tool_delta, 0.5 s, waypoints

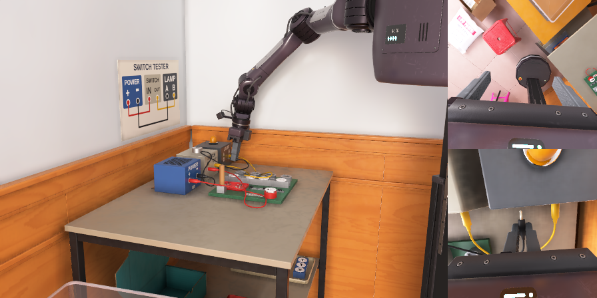R 40 361 1563, -16 98 6, 36 0 93, 11. L 128 -110 603, 0 100 0, -34 0 94, 110. Base. Camera 413, 0 21 98, 100 0 0

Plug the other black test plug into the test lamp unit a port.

R500500500500500500489 L500500500 B500500500
